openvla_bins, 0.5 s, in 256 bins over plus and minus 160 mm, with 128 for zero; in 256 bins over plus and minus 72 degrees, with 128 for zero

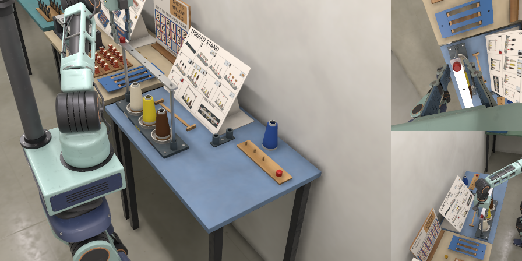R -288 -369 1827, 0 79 61, 84 -33 42, 38. Base. Camera 1151, 0 -79 -62

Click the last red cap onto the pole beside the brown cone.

132 118 117 128 128 128 71 128 128 128
